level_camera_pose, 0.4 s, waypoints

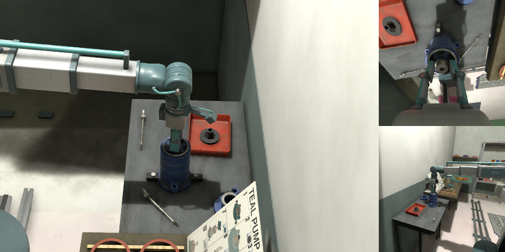R 8 1116 972, 0 100 0, -17 0 -98, 34. Base. Camera 1252, 3 73 68, 100 -4 0
R502779493500600500483500402034 B500500500

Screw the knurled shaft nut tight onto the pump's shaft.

R502779493500600500484500401000
